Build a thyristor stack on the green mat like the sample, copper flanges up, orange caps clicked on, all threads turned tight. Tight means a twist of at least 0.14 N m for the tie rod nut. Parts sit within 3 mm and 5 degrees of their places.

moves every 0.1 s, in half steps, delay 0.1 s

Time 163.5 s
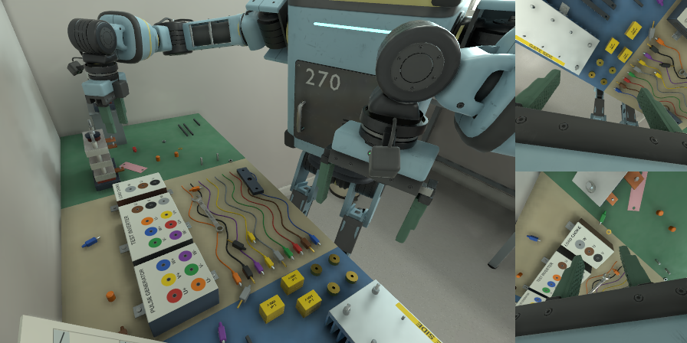C535 R414584409500600499504501600051e438539482 L542572319500600500422499562110e617529298

R543496479500464500500
R543496479500464500500
R544496477500462500500
R543496479500462500500
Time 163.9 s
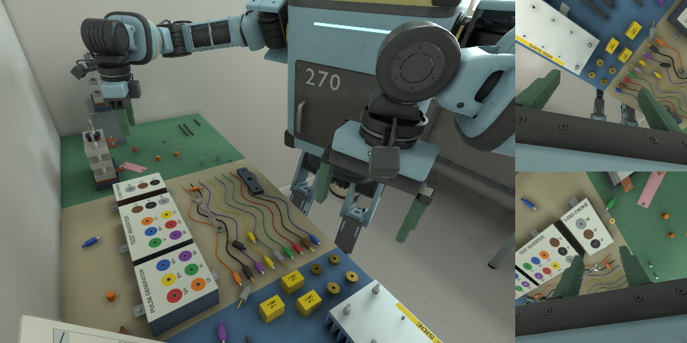C535 R423583404499600499476501597051e438541480 L542572319500600500422499562110e617529298

R539496480500466500500
R530496484500474500500
R521498490500482498500
R511498494
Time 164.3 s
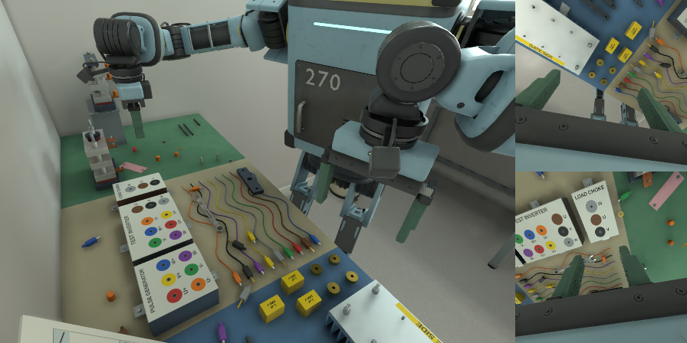C535 R431582400499600499454500589051e437542476 L542572319500600500422499562110e617529298

R502500498500498500500
R500500500
hold
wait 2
B497499500
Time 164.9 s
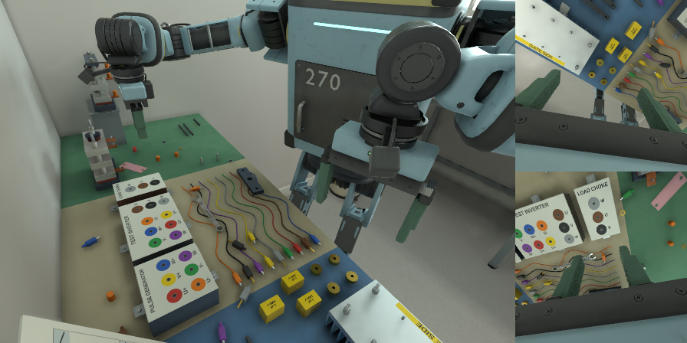C535 R432582400499600499452501588051e437542476 L542572319500600500422499562110e617529298

B487497500
B474493500
B461490500
B452488500
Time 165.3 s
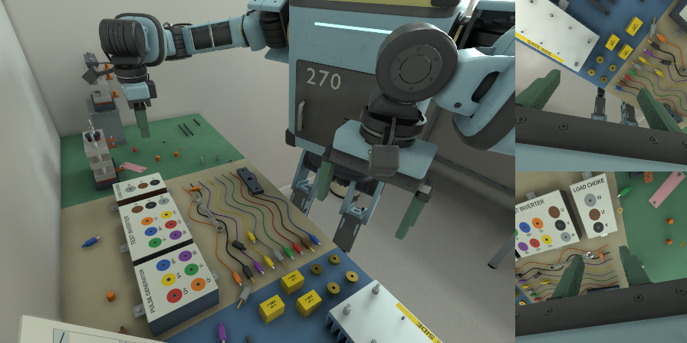C535 R434582404500600500452500588051e439542481 L544573323500600501422499562110e619529303

B445486501
B442485501
B442485500
B447486500
